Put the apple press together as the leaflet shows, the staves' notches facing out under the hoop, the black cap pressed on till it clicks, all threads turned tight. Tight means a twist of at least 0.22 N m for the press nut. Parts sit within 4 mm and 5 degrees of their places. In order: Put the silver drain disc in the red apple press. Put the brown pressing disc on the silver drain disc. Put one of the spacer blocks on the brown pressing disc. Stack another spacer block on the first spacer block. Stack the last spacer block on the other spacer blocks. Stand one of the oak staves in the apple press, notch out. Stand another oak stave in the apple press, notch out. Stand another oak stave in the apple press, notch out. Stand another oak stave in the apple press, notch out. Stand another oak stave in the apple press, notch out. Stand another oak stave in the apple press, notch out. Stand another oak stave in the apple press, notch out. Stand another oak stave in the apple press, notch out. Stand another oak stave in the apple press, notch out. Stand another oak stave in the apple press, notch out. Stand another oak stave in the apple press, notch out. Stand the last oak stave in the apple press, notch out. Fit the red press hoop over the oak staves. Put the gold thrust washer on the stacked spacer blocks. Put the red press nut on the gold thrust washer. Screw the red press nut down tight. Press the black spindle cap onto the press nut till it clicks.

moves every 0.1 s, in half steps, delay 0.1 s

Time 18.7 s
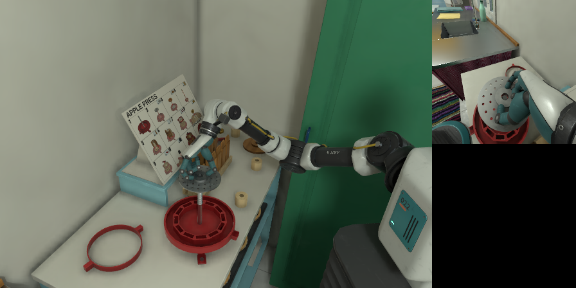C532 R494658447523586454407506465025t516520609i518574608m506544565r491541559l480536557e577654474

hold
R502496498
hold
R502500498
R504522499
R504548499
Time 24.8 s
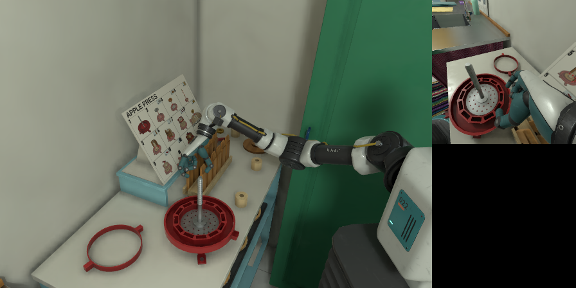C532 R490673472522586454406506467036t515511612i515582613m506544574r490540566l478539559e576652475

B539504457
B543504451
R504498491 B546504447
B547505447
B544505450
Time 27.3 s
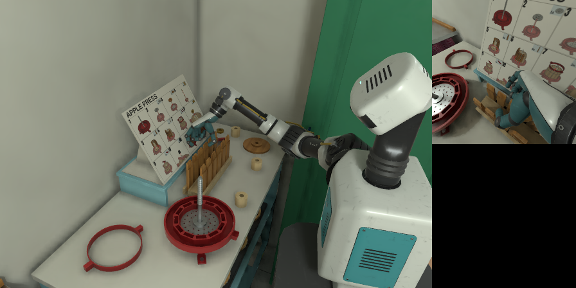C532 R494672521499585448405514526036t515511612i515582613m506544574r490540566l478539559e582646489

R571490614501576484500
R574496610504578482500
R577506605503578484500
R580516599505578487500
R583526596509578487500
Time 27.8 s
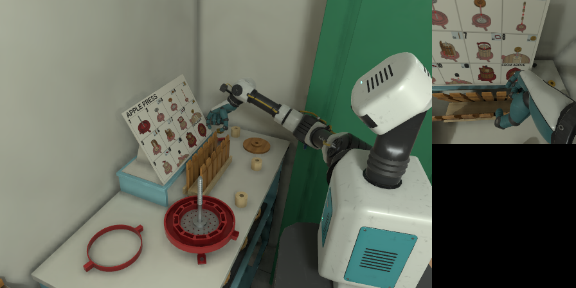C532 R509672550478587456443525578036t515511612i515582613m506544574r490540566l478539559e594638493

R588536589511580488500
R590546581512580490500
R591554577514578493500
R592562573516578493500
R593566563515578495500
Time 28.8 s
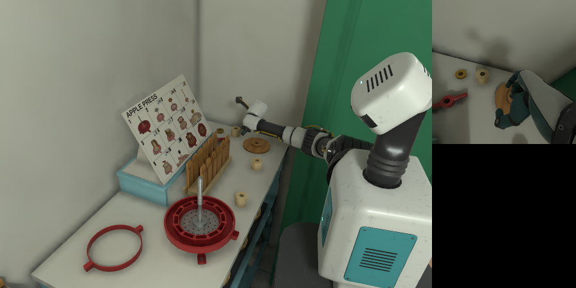C532 R549701588466591524564504576037t515511612i515582613m506544574r490540566l478539559e599651487

R574548498523548509500
R552530496515534505500
R530512494508518502500
R516502491504508501500
R510494492
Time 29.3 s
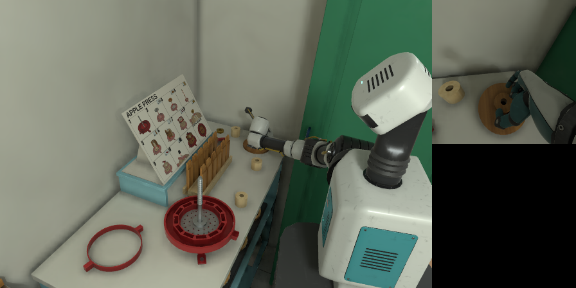C532 R559709589471586542582499558037t515511612i515582613m506544574r490540566l478539559e598657484

hold
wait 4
R507492493
hold
hold
hold
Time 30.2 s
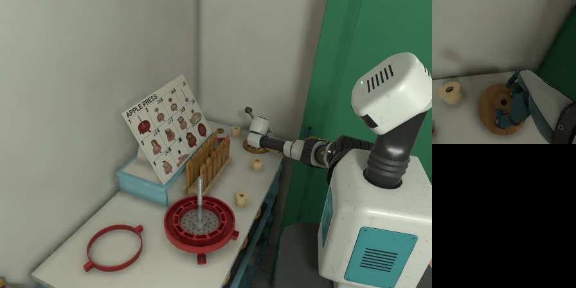C532 R559709590471586542582499558037t515511612i515582613m506544574r490540566l478539559e597657484

R508508491
R506522491
R504530489
R504524491
R506516489
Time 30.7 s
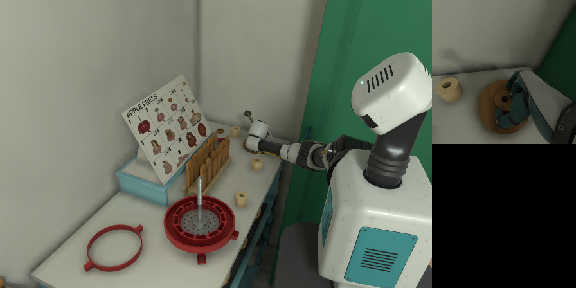C532 R558715590471586542582499558037t515511612i515582613m506544574r490540566l478539559e592660482

R506508489
hold
Rt499500500
hold
Ri500499500
hold
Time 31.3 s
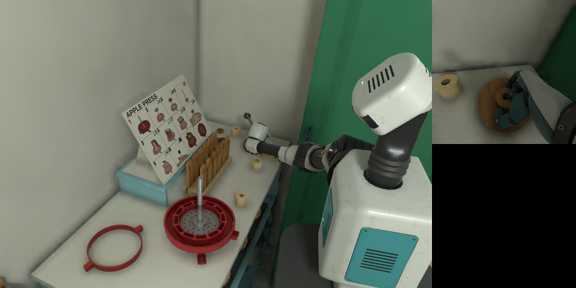C532 R558716590471586542582499558036t516512611i515582613m506544574r490540566l478539559e591661482

R510500490t500505496i501495495
R510502490t500505495
Ri501496496
Rt500504498i499502502
Rt500505499i500496499
Rt501515497i502485495m500500497r500500498l501500498
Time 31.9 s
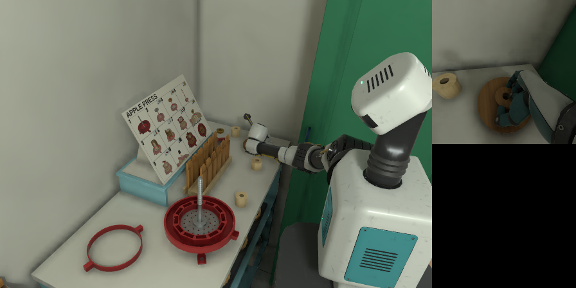C532 R558717590471586542582499558029t516518607i516579609m506544574r490540566l478539559e591661482

Rt502523493i504475489r500500497
Rt503525492i505475489m500500497l501501497
Rt503526491i505474488m500500497r500500497
Rt502526490m500500497r500500497l501500498
Rm500500497l500500498
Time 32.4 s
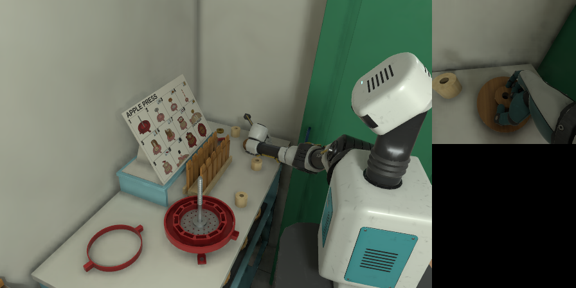C532 R558717589471586542582500558026t518519607i517577608m506544570r490540562l479540556e591661482

Rm500500497r500500497l500500498
hold
Rt501526490i504474487m500500498r500501498l502497502
hold
hold
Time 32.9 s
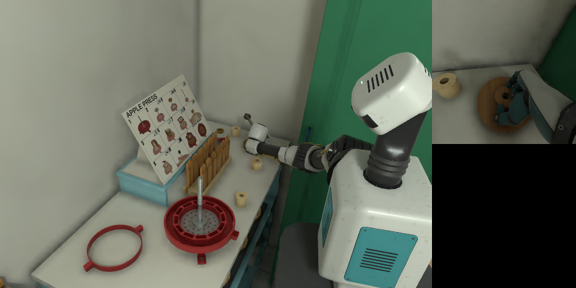C532 R558717590471586542582500558026t518520608i516577608m506544566r490541559l480537556e591661482

Rr500500499l502499501
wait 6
R508472491
R504448491500500500500
R491424486496494501500
R474416475488486500500
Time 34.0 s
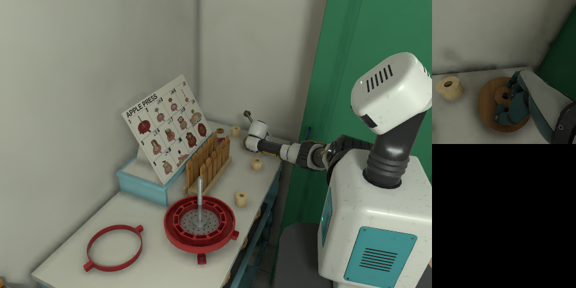C532 R557710589470587540581500559026t518520608i516577608m506544565r490541559l481536556e596658484

R453408460480478500500
R438402451476472499500
R431398448471468500500
R429400445471466500500
R429404437471460502500
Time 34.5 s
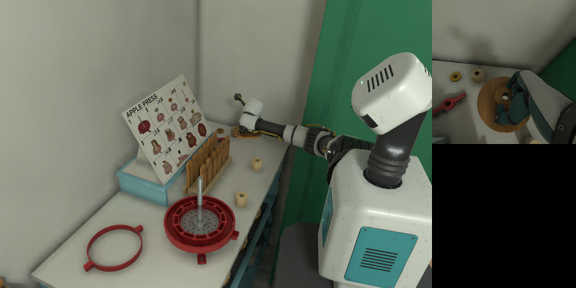C532 R539688577465593514565513575026t518520608i516577608m506544565r490541559l481536556e599646490

R430412429475456503500
R434420420476448506500
R434428411478442510500
R435438406479438512500
R436446402481434515500
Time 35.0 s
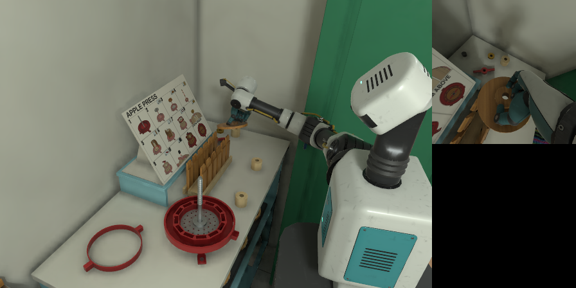C532 R522672559464591482532530590026t518520608i516577608m506544565r490541559l481536556e596640492

R437454396483430515500
R438458392484430517500
R441462388486430520500
R444462383488430520500
R451464378492432521500
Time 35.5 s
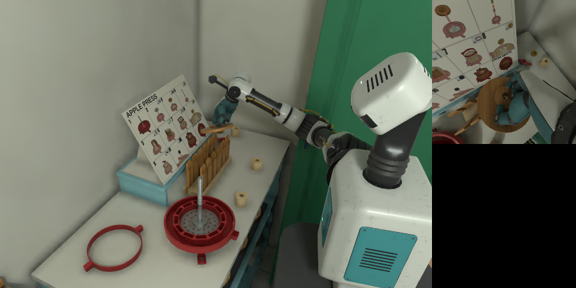C532 R504662533474583450474544586026t518520608i516577608m506544565r490541559l481536556e594638493

R455464375494432521500
R464468373497436524500
R473470370501438525500
R483472368505442525500
R490472365507442526500
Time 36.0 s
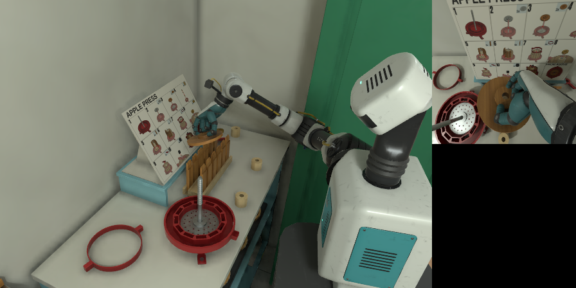C532 R494654497495579439423536552026t518520608i516577608m506544565r490541559l481536556e591641492

R498474367509446528500
R502476366508448530500
R504478364510450531500
R504478364510450531500
R504480374509454528500
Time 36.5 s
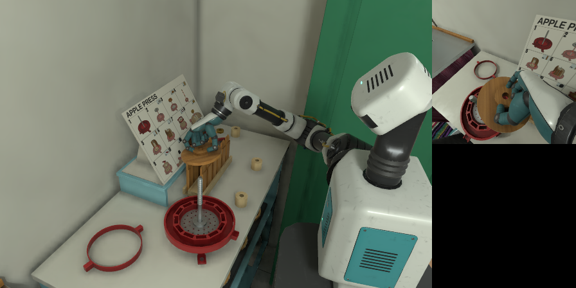C532 R493649464503583445402512513026t518520608i516577608m506544565r490541559l481536556e591645491

R505484393507462524500
R505494422505472517500
R506504450504482511500
R506516479
R507522495
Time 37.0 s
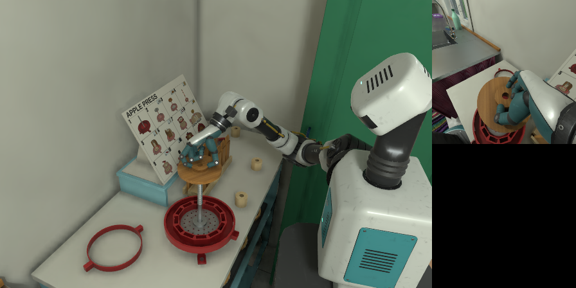C532 R493648447504586449400500491026t518520608i516577608m506544565r490541559l481536556e583655485

R506516501
hold
hold
hold
hold
hold
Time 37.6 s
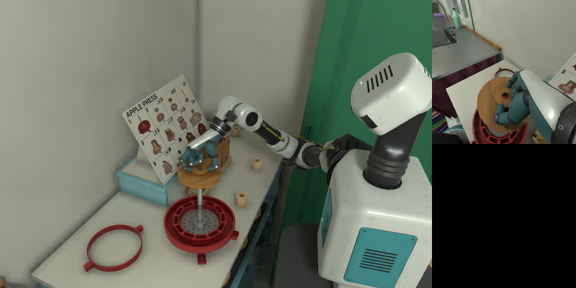C532 R493651446504586449400500491026t518520608i516577608m506544565r490541559l481536556e583658483

R508498502
R509500504
hold
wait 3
R506502499
R506504499502500500500
